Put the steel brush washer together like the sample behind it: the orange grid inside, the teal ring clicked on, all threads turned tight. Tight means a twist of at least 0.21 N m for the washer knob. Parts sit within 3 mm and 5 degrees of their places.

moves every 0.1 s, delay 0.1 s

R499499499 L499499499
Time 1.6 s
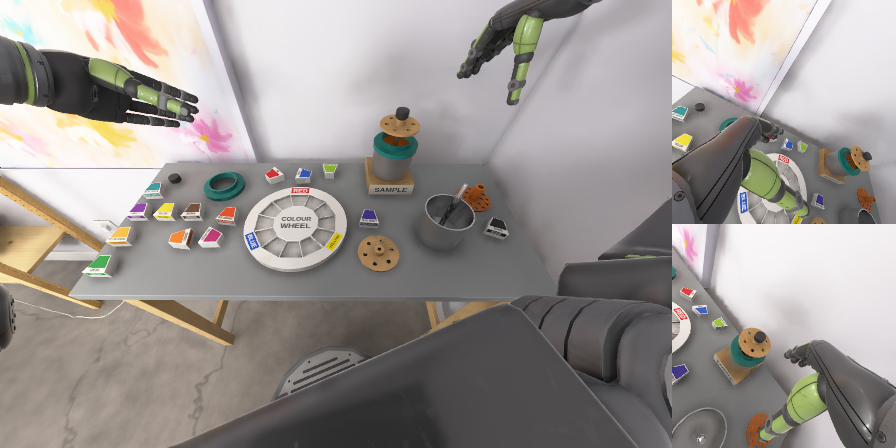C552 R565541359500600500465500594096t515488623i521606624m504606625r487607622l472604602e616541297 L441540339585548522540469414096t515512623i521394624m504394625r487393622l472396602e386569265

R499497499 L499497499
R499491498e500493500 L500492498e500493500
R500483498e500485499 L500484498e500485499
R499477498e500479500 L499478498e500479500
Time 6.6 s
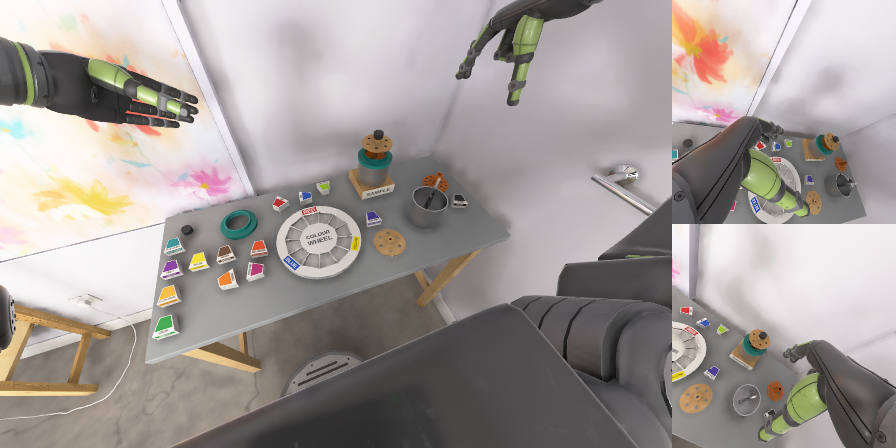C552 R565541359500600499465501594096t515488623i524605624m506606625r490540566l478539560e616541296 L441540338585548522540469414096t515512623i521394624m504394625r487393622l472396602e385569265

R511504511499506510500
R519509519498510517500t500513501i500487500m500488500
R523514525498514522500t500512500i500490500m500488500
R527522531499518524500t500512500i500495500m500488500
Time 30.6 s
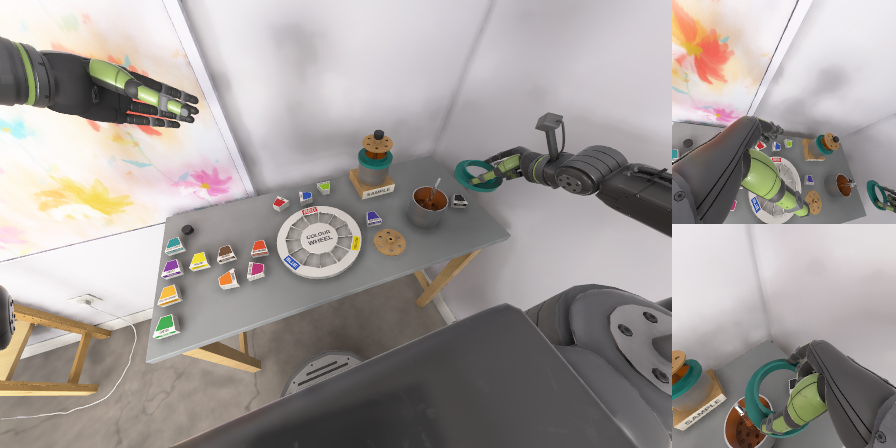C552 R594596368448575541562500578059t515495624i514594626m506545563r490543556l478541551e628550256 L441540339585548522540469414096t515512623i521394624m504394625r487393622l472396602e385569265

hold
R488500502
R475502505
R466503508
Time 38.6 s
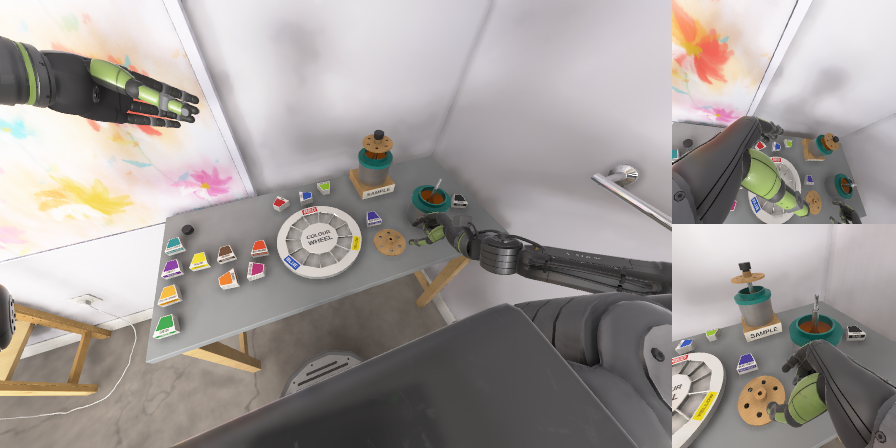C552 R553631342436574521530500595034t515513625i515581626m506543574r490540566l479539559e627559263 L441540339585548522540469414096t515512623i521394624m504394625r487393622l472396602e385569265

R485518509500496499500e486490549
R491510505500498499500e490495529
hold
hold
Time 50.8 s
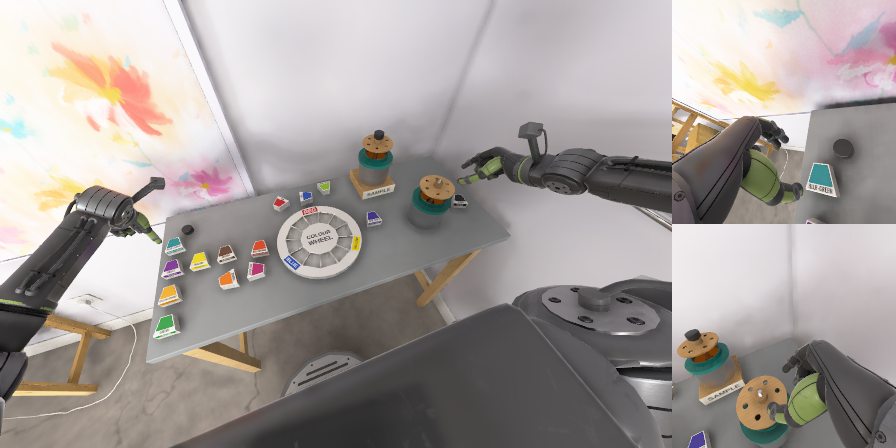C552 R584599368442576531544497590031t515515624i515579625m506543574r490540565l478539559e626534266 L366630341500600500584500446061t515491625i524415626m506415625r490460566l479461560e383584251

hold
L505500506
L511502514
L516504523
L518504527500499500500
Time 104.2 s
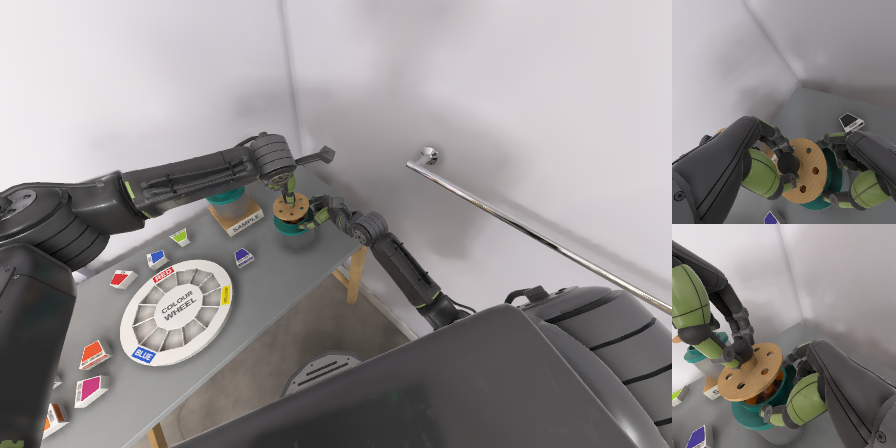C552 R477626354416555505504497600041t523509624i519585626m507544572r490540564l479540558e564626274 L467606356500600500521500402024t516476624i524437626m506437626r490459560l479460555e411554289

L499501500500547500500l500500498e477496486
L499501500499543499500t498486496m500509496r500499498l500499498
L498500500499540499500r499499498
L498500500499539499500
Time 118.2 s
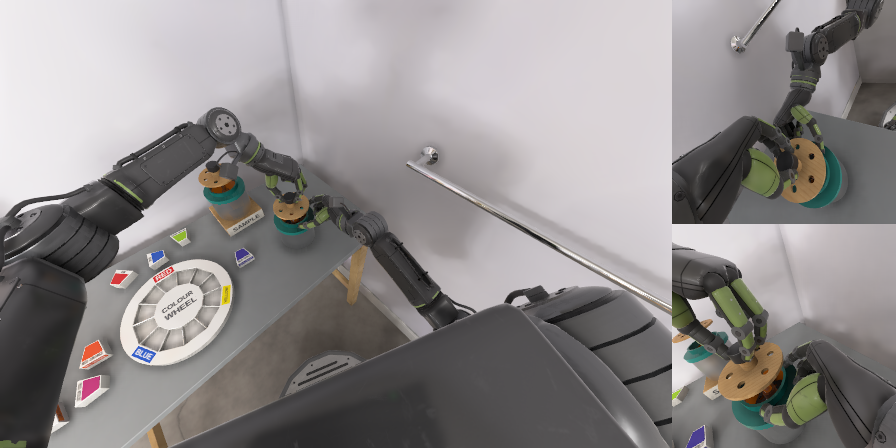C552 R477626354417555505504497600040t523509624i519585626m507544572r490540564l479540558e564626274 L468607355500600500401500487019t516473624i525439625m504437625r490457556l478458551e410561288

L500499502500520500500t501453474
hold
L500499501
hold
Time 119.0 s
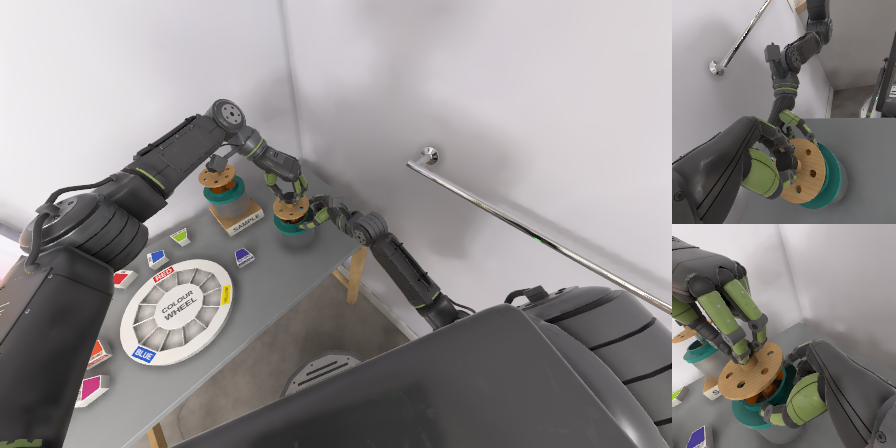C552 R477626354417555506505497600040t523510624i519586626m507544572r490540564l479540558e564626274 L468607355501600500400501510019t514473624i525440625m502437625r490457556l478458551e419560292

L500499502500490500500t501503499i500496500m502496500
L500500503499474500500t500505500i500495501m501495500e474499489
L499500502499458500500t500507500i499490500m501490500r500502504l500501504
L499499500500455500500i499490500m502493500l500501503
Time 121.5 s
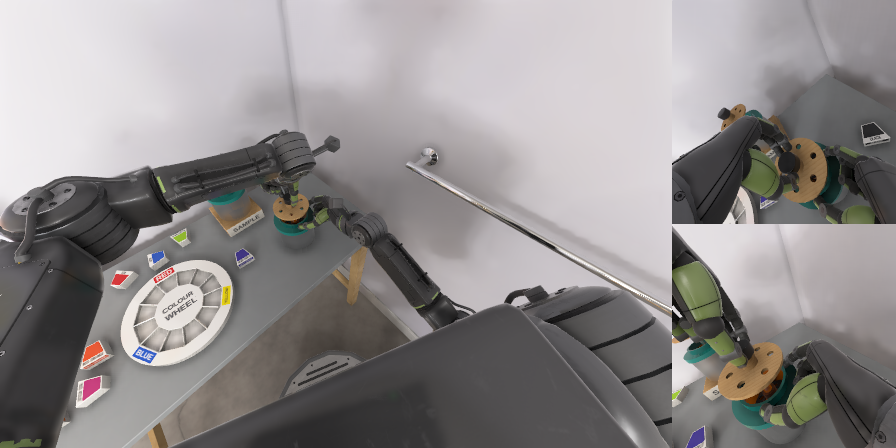C552 R477627354416555506504496600040t523509624i519586626m507544572r490540564l479540558e564626273 L467607356500600500562500422030t515477624i524432625m506432625r490460566l479461560e419555293

Li500505500m500505500
L499500501500502500500i500505500m500505500
L499500501500503500500t499499500i499501500m500501500
L499500500500505499500t501479495i498510497m500509496r500500499l500499499
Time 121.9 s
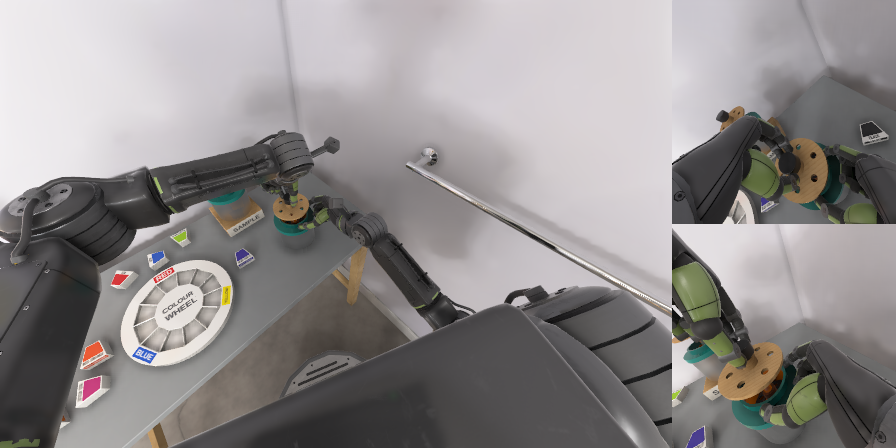C552 R477627354416555506504497600040t523509624i519585626m507544572r490540564l479540558e564626273 L467607356500600501559501419027t515479624i524436626m506437626r490460566l479461560e418555292

L500500500499507499500t504459484i497519492m499517491r500500497l501500497
L500500500499512500500t507448473i496527488m499524486e490497496
L500499500500520500500t506450473r500500497l501499497
L499499501500536500500t506450473i495528488m500524487r500500497l501499497
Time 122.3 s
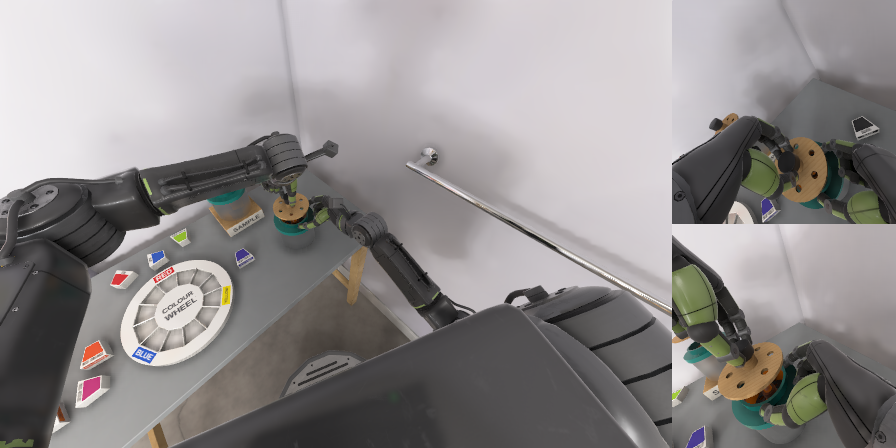C552 R477626354416555506504497600040t523509624i519586626m507544572r490540564l479540558e564626273 L467607356500600500546500411021t517474624i524437625m504439624r490460563l479461557e416554291

L499499501500549500500t504451473i495528487e465498482
L499499500500550499500i495529487r500500497l500500498
L500499500499546499500e480495488
L501499501500537499500t500452473r500499497l500500498
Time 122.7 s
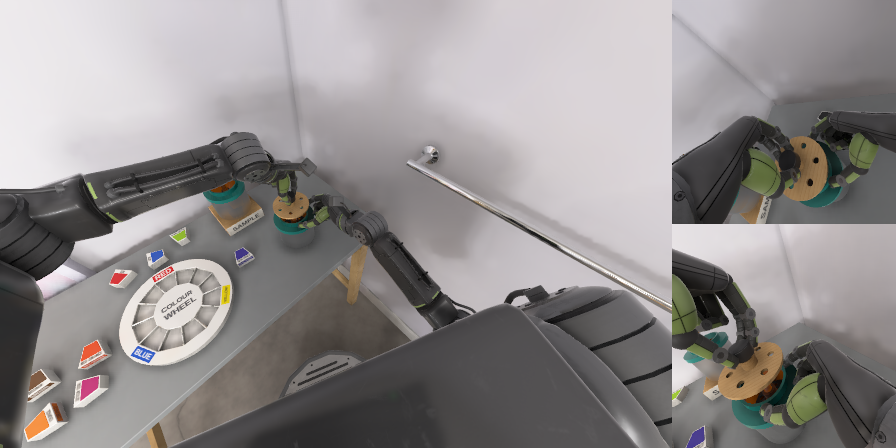C552 R477625354417555506505497600040t523509624i519586626m507544572r490540564l479540558e564626274 L467606356500600500482500402019t521473624i525436626m504440624r490460560l479460554e404553285

L501499500501520499500
Lt495452473i494530486r500499498l500499498
hold
L502498500499501500500t493453473i494531485r499499499
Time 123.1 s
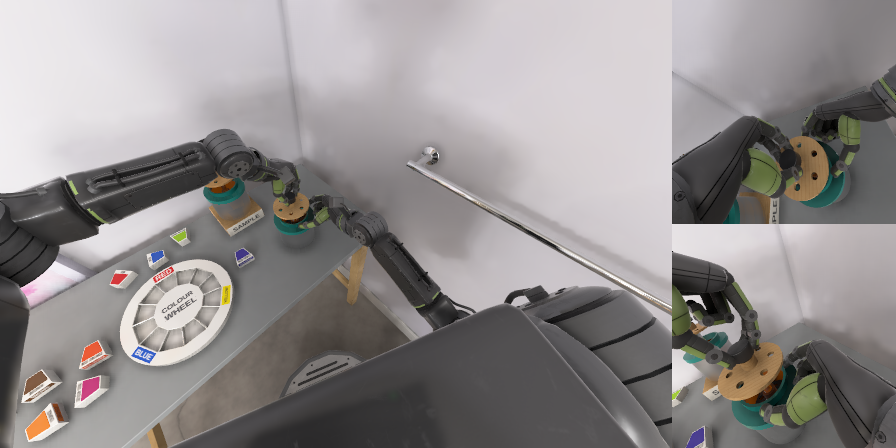C552 R477626354417555506505497600040t523509624i519585626m507544572r490540564l479540558e564626273 L467607356501600501458501409018t524472623i524435626m504442624r490459557l479460552e400553283

hold
hold
L501498499500500500500t494469488i497519493m501513493
L501498499500499500500t498494499i499503499m500502499
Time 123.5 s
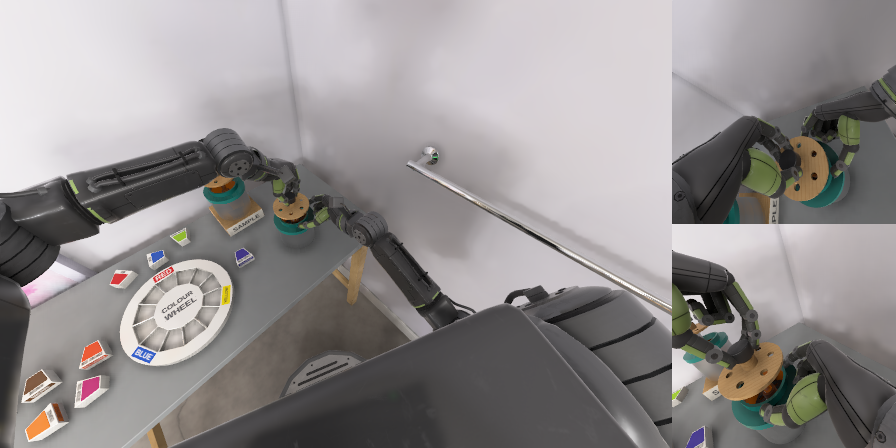C552 R477626354417555506505497600040t523509624i519585626m507544572r490540564l479540558e564626273 L467607356501600501458501409018t524472624i525436626m504442624r490458557l478459552e400553283

R499513498 L501498499499498500500t500502500i499498500m500498500
L501498499499498501500t500503500i499496500m500496500
R499512498 L501499500500498501500t498507500i499493500m500491500r500501502l500501501
R500510498 L501497500500498500500t494515500i499484499m501480500r500501504l500501504
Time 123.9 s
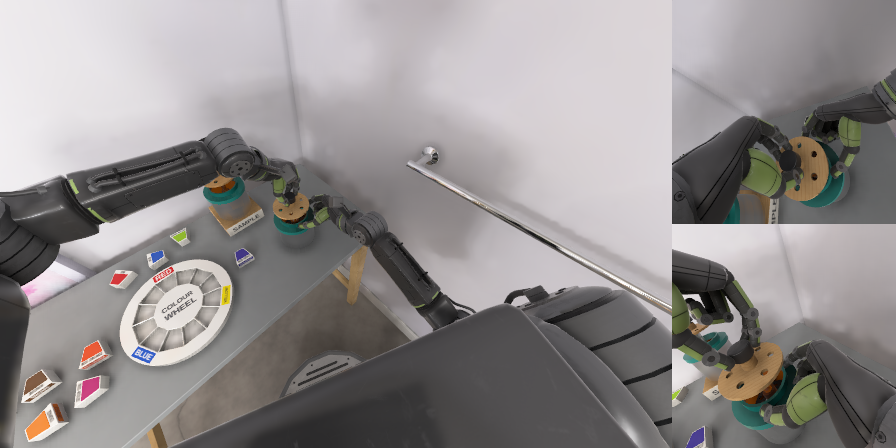C552 R477626354417555506505497600041t523509624i519585626m507544572r490540564l479540558e564626273 L467606356500600501460501408026t524476624i524432626m503438625r490458557l478459552e400553283

R502502498 L500487499499500500500t492513500i500488499m502482500l500501503
R505492498 L499475498499501499500t494506500i500494499m503490500r500499505l501501506
R513484498t494500500i497498499m500500501e502498503 L496468491499496495500t496500500r500500505e489484492
R521477498t497496500i499502499e516494506 L494468482499489490500t498498500
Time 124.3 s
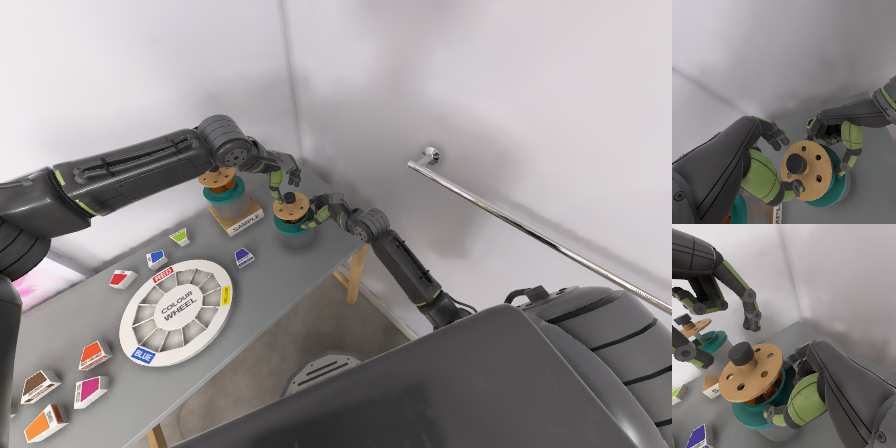C552 R479624353418557504504499600040t516510624i516585626m507544572r490540564l479540558e565626273 L467599355502600500461500408053t517488624i523420625m505420625r490459562l478461557e401550282

R526478496t499494500i499505500m500500502r500500502l500500501 L492474477498484488500l500500502
R529481497 L492482476497481487500r500500501
R529484498i500502500l500500501 L492487477497480487500
R529484499 L491488478497481487500
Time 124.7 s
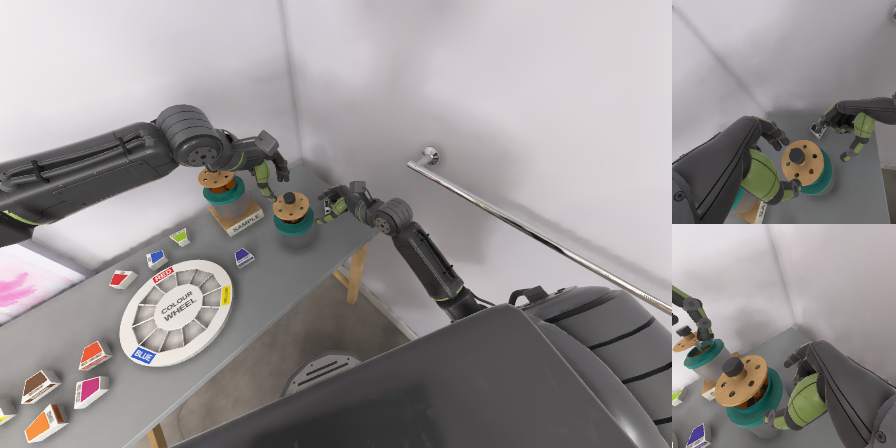C552 R492615353418557504504499600047t515504624i515590626m507544574r490540566l478540559e576622275 L464589345522597500489503401051t515486624i523420625m506420625r490459565l478461560e390547273

R525486498l500499501 L493490481498484489500
R519489498 L495492485498488492500
R511493499 L497495491499493495500
hold
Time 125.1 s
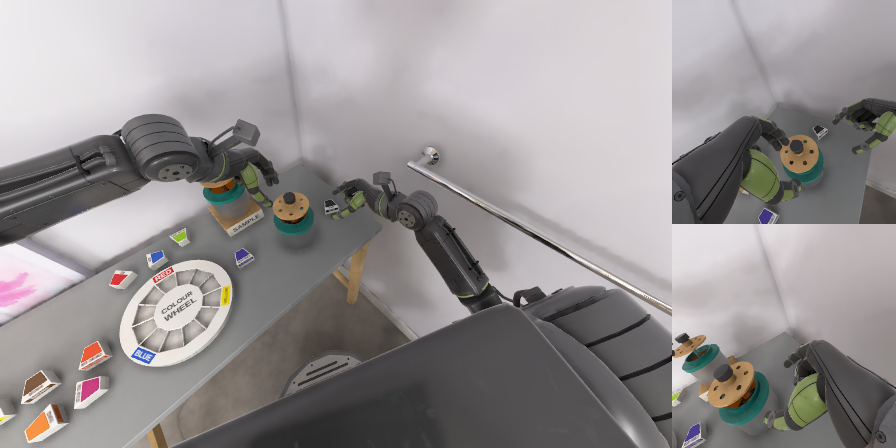C552 R500610352418557504504499600048t515504624i515589625m507544574r490540566l478539560e582619275 L463585339534594503507500400051t515486624i523420625m506420625r490459566l478461560e386547269

hold
hold
hold
R500499498
L501499497
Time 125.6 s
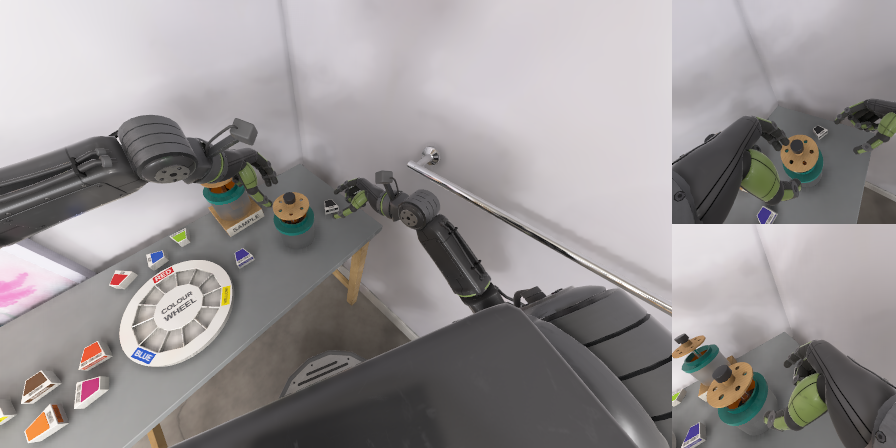C552 R500610352418557503504499600048t515504624i515589625m507544574r490540566l478539560e583619275 L462585339535594503508500400051t515486624i523420625m506420625r490459566l478461560e385547268

L501498496
hold
hold
hold
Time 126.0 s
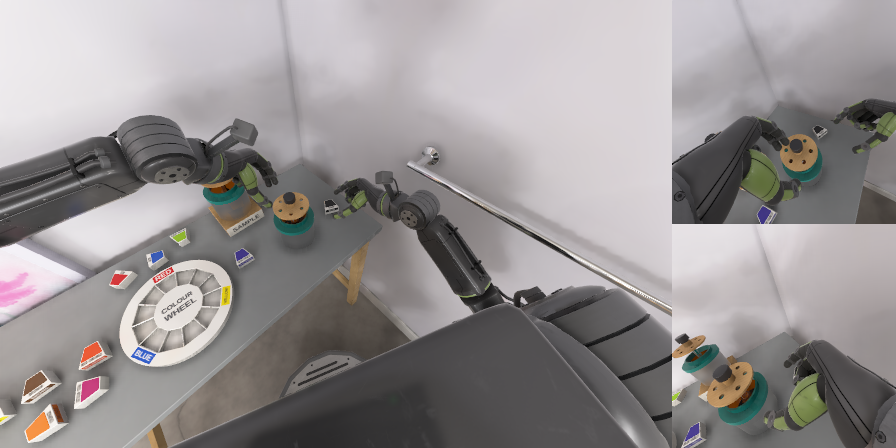C552 R500610352418557503504499600048t515504624i515589625m507544574r490540566l478539560e583619275 L463585338535594503508500400051t515486624i523420625m506420625r490459566l478461560e385547268

R490504500 L503504506499497505500t500495500i500502500m500502500
R480510501 L506509515498493510500t501481497i500509499m500509498r500500498l501500498
R474514501 L509513522497490513500t500492500i500504500m500504500r500501500l501500500e531489530
R473515501 L510515526497488515500t499503501i500500501m500499501
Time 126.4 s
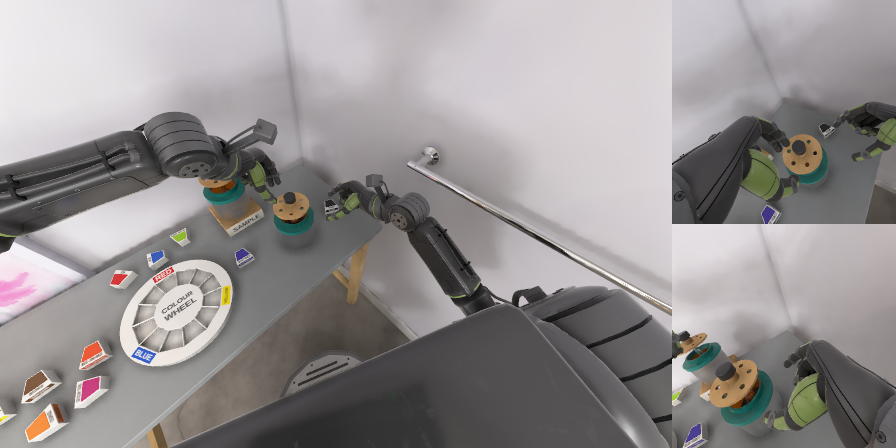C552 R495614353418557503504499600048t515504624i515589625m507544574r490540566l478539560e580621275 L464588343525597503515499401036t516476623i523425625m506426624r490459565l479461559e390546273

R475513500 L510517526497488516500l500500501
R478510500 L509518522497489515500i500498500r500500501
R480508500 L506517515498492511500t500503500
R480509499 L503517508500496506500
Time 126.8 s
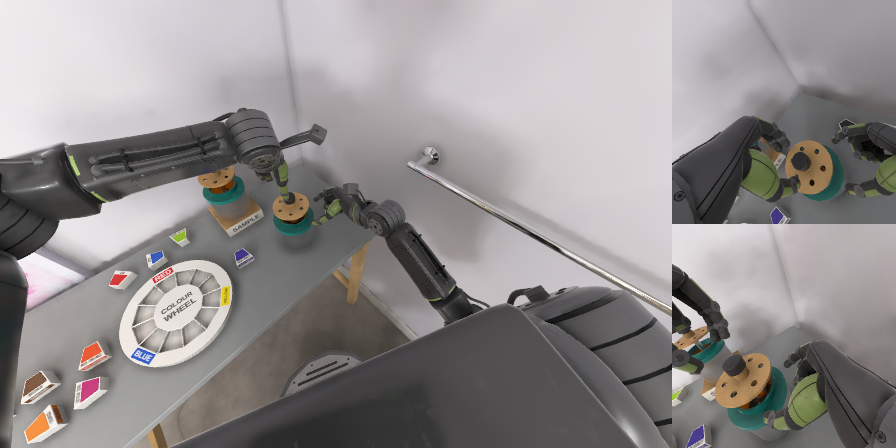C552 R483620353418557503504499600048t515504624i515589625m507544574r490540566l478539560e568624275 L467597354502600500532499405045t514483625i523423625m506422626r490460566l479461560e410543287

R480509498 L500518502
R483509499 L499518499
R490509499 L500514498500500500500
R496509499 L500510499
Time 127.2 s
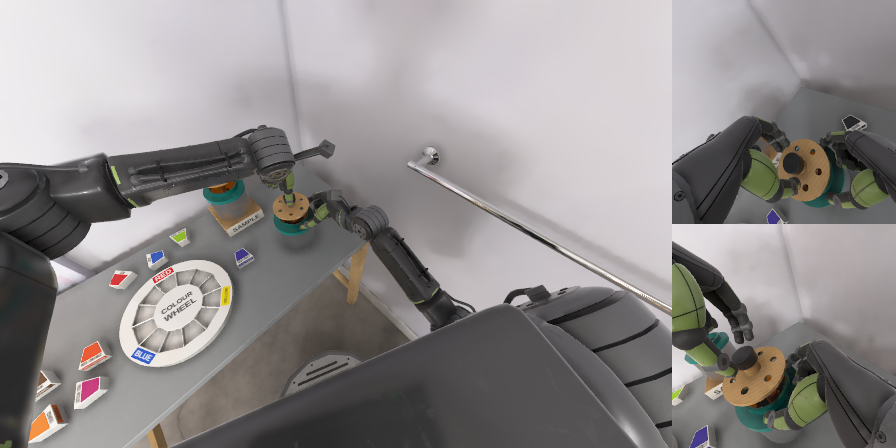C552 R477624354418557503504499600048t515504624i515589625m507544574r490540566l478539560e563626274 L468605355500600500534500406046t515484624i523423625m506422626r490460566l479461560e412548289

R500509499 L500505499
R501511499t498501500
R501514499
R500516499t494501500
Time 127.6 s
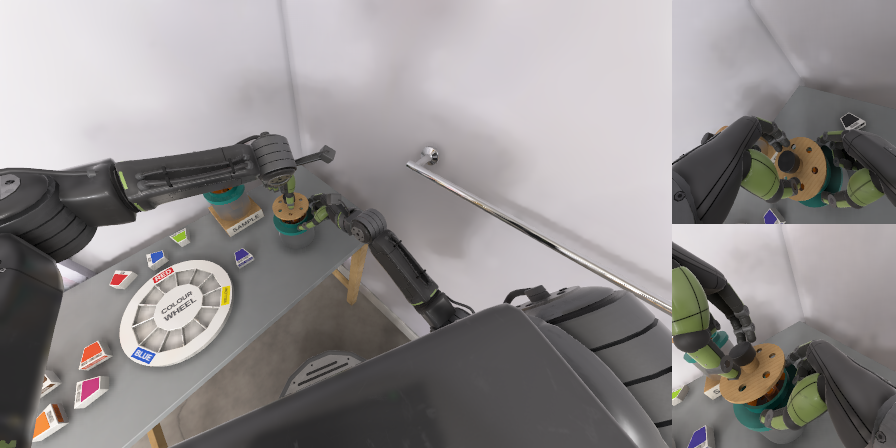C552 R477626354417555504504498600048t521503624i518589626m507544574r490540566l478539560e563626274 L467606355500600500534500406046t515484624i523423625m506422626r490460566l479461560e412549289

R500516499t492502500 L499500500
Rt490502500
Rt489502500i496501500
Rt487502500i495501500
Rt486503499
Rt485503499i494502499
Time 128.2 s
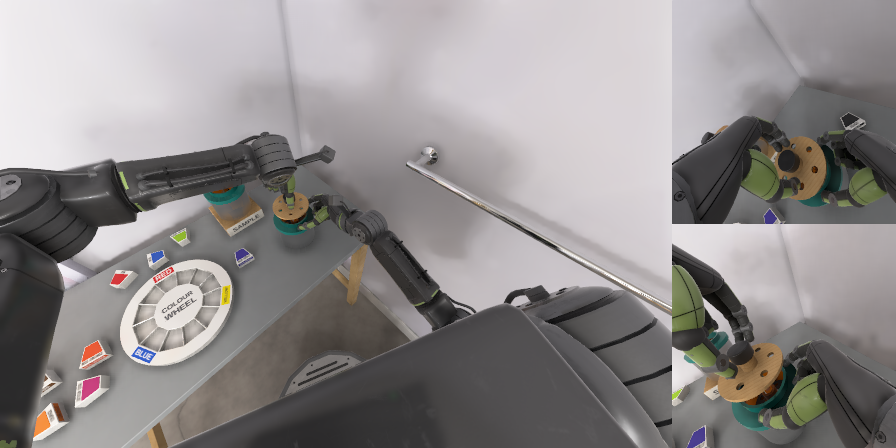C552 R477626355416555504504498600048t522503624i519589626m507544574r490540566l478539560e563626274 L467606355500600500534500406046t515484624i523423625m506422626r490460566l479461560e412549290

Rt484503499i494502499 L498500501e500497500
Rt483503499i493502499 L498501503e499497499
Rt483504499i493501499 L498500503
Rt482504499i492501499
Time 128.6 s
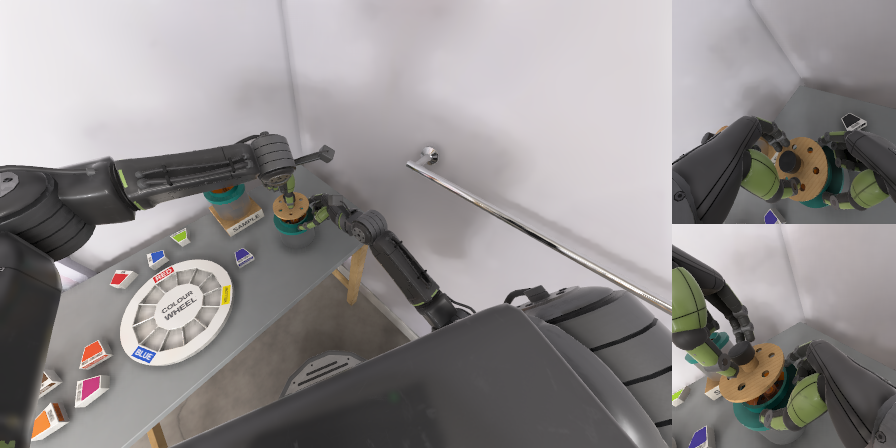C552 R477625355416554504504498600048t521503624i517589626m507544574r490540566l478539560e563625274 L467606356500600500534500406046t515484624i523423625m506422626r490460566l479461560e412547290

Rt481504499
Rt481504498i492501499
Rt481504498 L500501501t500494500i500504500m500505500
Rt481504498 L501501501500501500500
Rt481505498 L502501502500502500500i500504500m500506500
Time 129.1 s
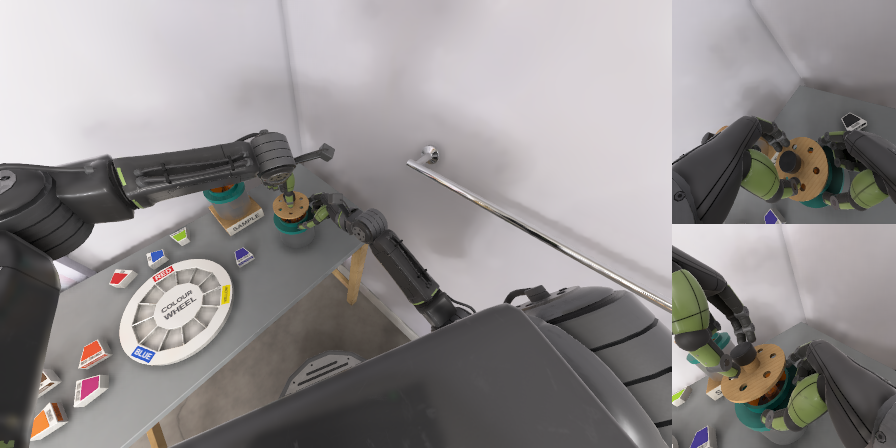C552 R476625355416554504503497600048t518504624i515590625m507544574r490540566l478539560e563626275 L467606356500600500534500406045t515483625i523424625m506423626r490460566l479461560e412547290

L501501502500502500500t500495500i500504500m500506500
Rt481504499 L500500501500502500500t500496500i500504500m500506500
L499500501499503500500t500496500i500504500m500506500
Ri494500499 Lt500495500i500504501m500506500
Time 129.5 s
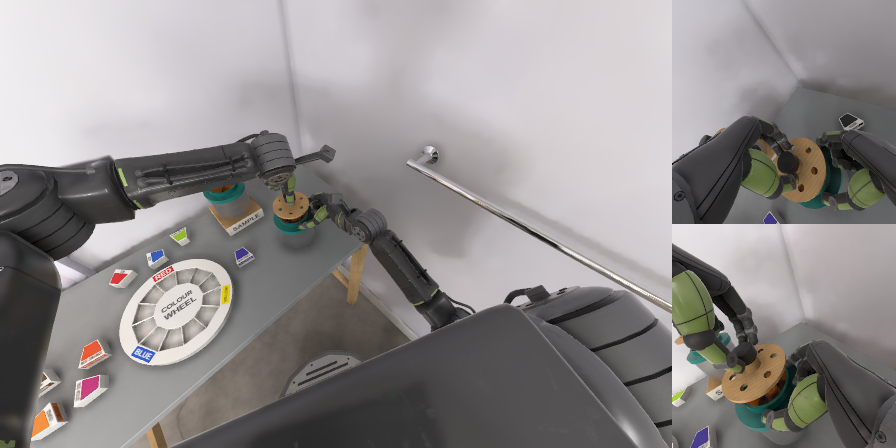C552 R476624355416554504503498600048t518504624i515590625m507544574r490540566l478539560e563626275 L468606356500600500531500405031t515477625i523429625m506431626r490460566l479461560e412548290

L499500502500502500500t500499500i500504501m500506500
Rt482504498 L499500501500503500500i500505500m500501500
L499500501500505500500t500500499i500507499m500500499
L500500501500508499500i500507499
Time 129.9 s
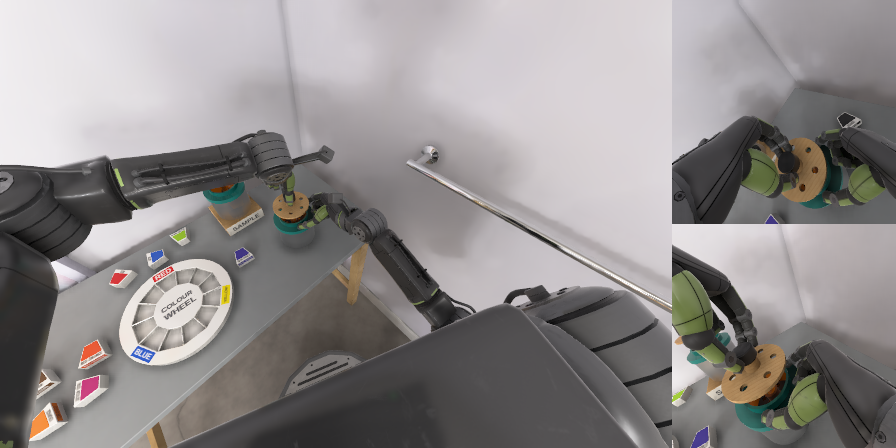C552 R476624355416554504503498600048t518504625i515590625m507544574r490540566l478539560e563626275 L468606356500600500527500404026t515476625i523434626m506436626r490460566l479461560e411548289

L500500501500514499500t501483496i499508498m500509497r500500499l500500499
L500500500500520500500t503464487i498516494m499517493r500500497l501500497
Rt483504499i494500500 L501500500500527500500t505455480i497521491m499521490e484500491
L501500500500532500500t504452476i496525489m499522489r500500497
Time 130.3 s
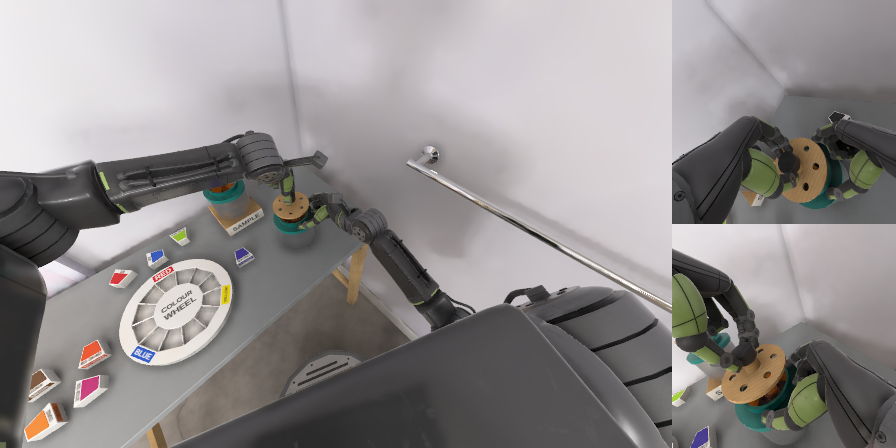C552 R476624355416554504503498600048t518503624i515589625m507544574r490540566l478539560e563626275 L467606356500600500507500400023t517475624i524436626m506438625r490460565l479461559e407548287

L502500501499534500500t503450472i495528487m500524487r500500497l501500497
Ri495501499 L503500500499531499500t500450471i496530486
Rt484505498 L504499500500518499500t496451472r500500497
L503499500500506499500t493453472r500499497l500500498
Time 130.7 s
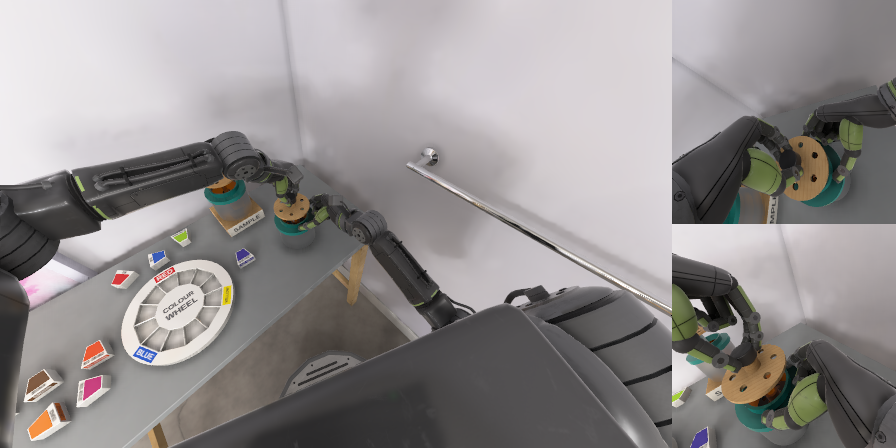C552 R477626355416554505504497600048t518503625i514589626m507544574r490540566l478539560e564626274 L467608356499600500462500407018t526471624i524435626m504441624r490460561l479461555e402551284

hold
Ri496501499 Lt491453473i498531486r500499498l500499498
Rt485505499 Lt496467485i499522492m502515492
Lt497492498i500505499m501503499r500500501l500500501
L503499500498499500500t500501500i499498500m500499500
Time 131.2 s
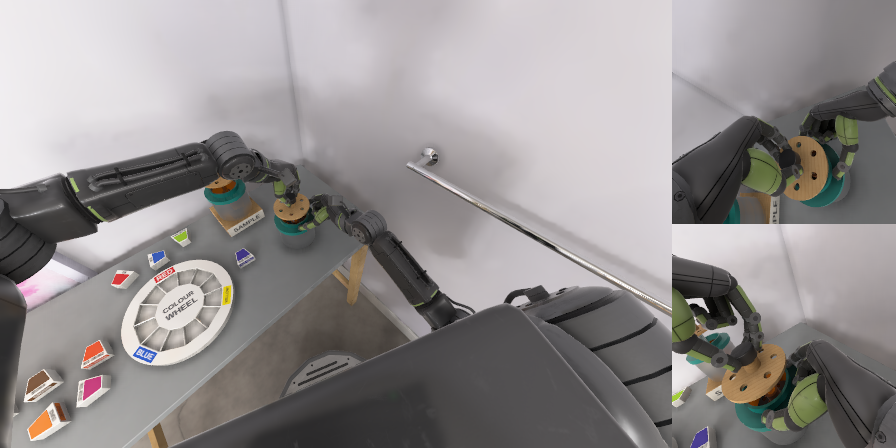C552 R477626355416554504504498600048t518504624i514590625m507544574r490540566l478539560e563626274 L467608356500600501458501409018t527471623i522434626m503442624r490459558l479460552e401551283

L504499500t499503500i499496500m499496500
Lt498506500i499494500m499491500r500500501
R500500501500500500500i496500500 L500500501500500500500t492516500i500484499m500479500r500500502l500500502
Rt485505500 Lt490515500i501489499m503478499l500500504
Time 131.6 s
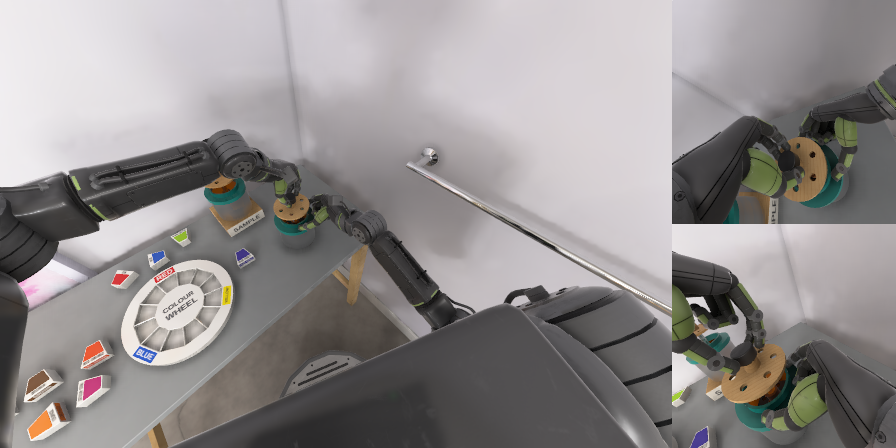C552 R477626355416554504504498600048t518504624i515590625m507544574r490540566l478539560e563626274 L468607356500600500458500409029t526476624i521428626m502435625r490460560l479461554e401551284

Rt487504499 Lt491508500i502495499m504488500r500500502
Rt490505499i502499500 Li502501500m503498501r500500502l500500503
Rt491505499i503499500 Lr500500502
R502503499i503500500 Lt499499501r500500502l501500502
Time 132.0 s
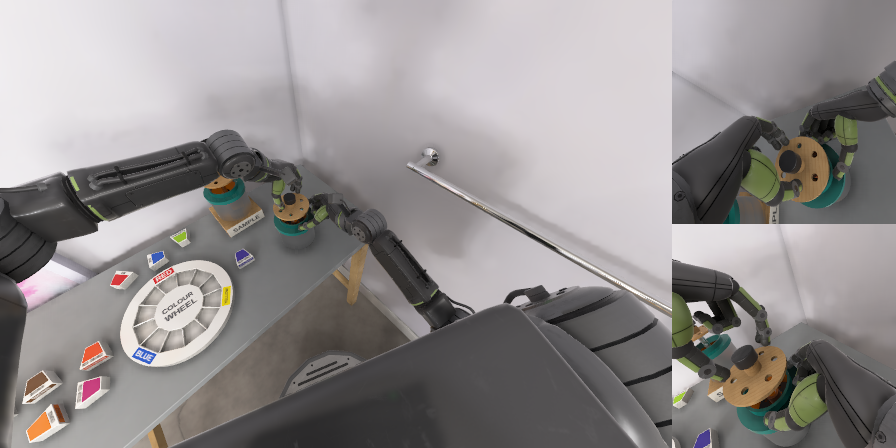C552 R476625354416553504504499600048t514503624i513589625m507544574r490540566l478539560e563626274 L467607356500600500459500409052t516487624i523420625m506419625r490460562l478461558e401551283

R508498499t493505500 L500492499r500500502
R516490499 L500482499r500500502
R525484498t495503500 L500472496500497498500r500500502
R530481497t502499500 L498467490499493495500
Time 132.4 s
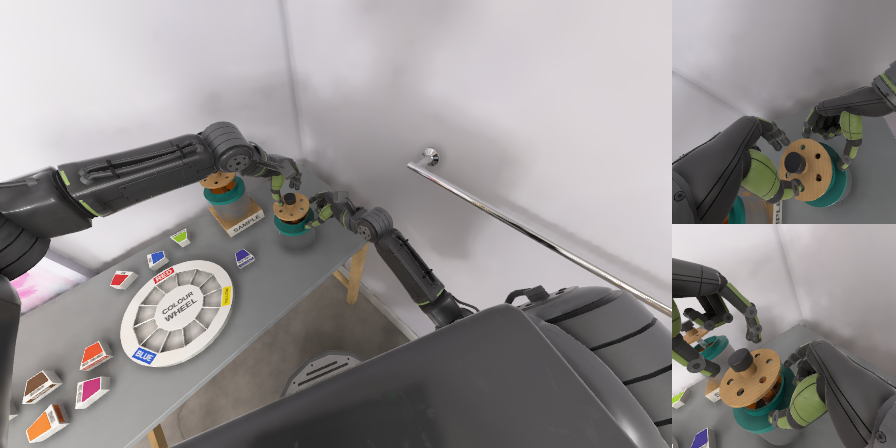C552 R481622354416554504504498600044t508508624i515589625m507544574r490540566l478539560e566626273 L467603356500600500459500409051t516486625i524421625m506420625r491460565l479461560e401549282

R533480497t506496500 L495471485499488492500
R532480497t507496500 L493480482498485490500
R529484498 L492486481498484489500e484495486
R525486499 L492488480498483489500
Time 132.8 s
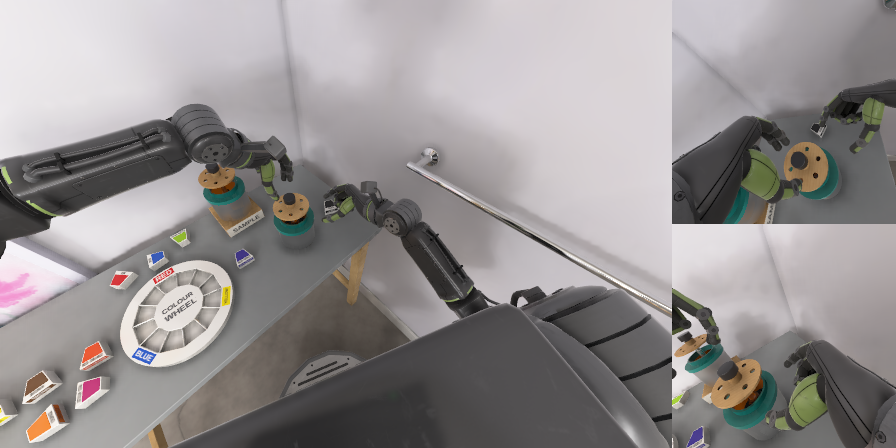C552 R496614353416554504504498600047t514504624i515589625m507544574r490540566l478539560e580621274 L465591349515599500480503402051t516486625i524421625m506420625r491460566l479461560e393545276

R516490498 L493488480498484489500
L494488481498484489500
L494491483498486490500
L495493486498489492500
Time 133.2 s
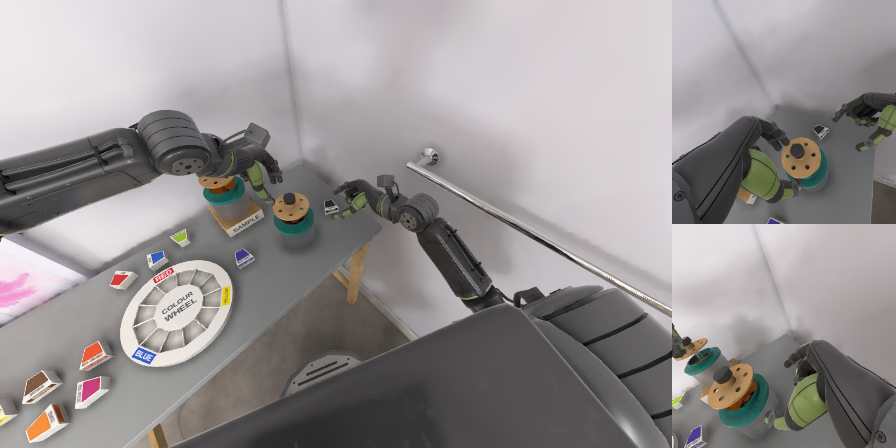C552 R500612353416554504504498600047t515504624i515589625m507544574r490540566l478539560e584619273 L463587342529596502502502400051t516486625i524421625m506420625r491460566l479461560e388544271

L497495491499493496500
hold
L500499499500500500500
L500499499
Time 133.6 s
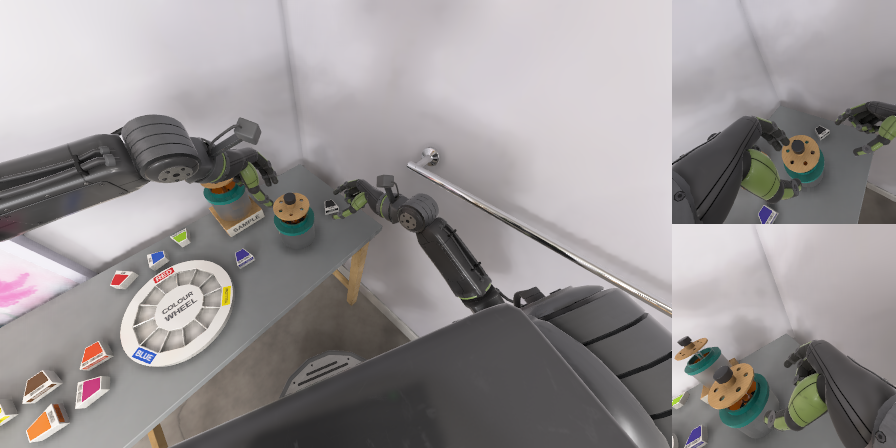C552 R500612353416554504503498600047t515504624i515589625m507544574r490540566l478539560e584619273 L463585339534594504510500401051t516486625i524421625m506420625r491460566l479461560e386545268

R500499499
hold
hold
hold
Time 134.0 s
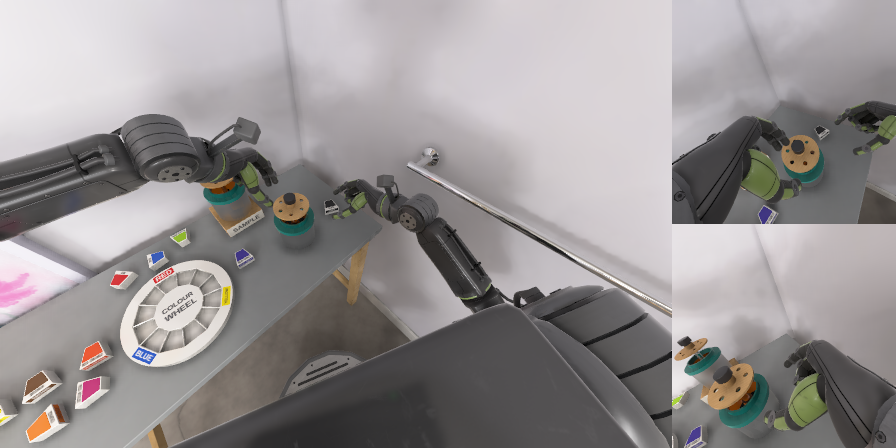C552 R500612353416554504503498600047t515504624i515589625m507544574r490540566l478539560e584619273 L463585339534594504510500400051t516486625i524421625m506420625r491460566l479461560e386545268

hold
hold
hold
hold
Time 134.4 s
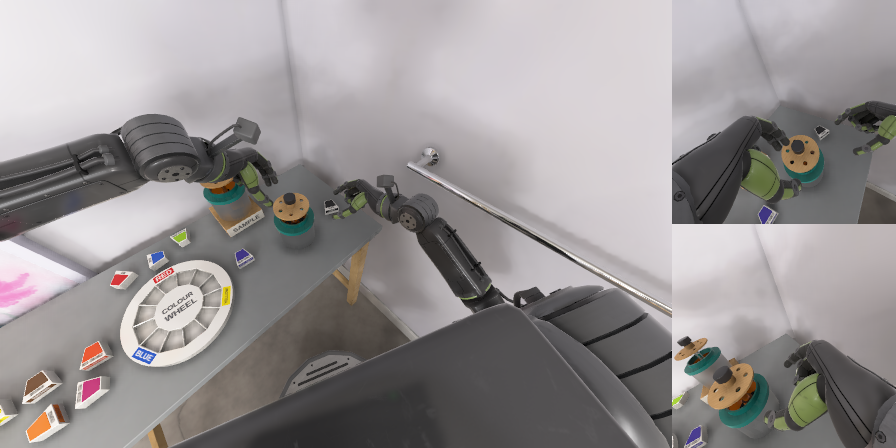C552 R500612353416554504503498600047t515504624i515589625m507544574r490540566l478539560e584619273 L463585339534594504510500400051t516486625i524421625m506420625r491460566l479461560e386545268

done
